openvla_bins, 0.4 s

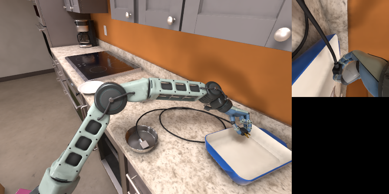R 416 145 627, 21 95 -23, 97 -17 18, 23, tips 12 22 104, 20 57 105, 6 58 105, -8 36 47, -18 35 43. Camera 550, 2 -85 -53

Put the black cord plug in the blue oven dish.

133 143 105 128 142 137 25 128 128 128 128 128 128 128 128 128 128 128 128 128 128 128
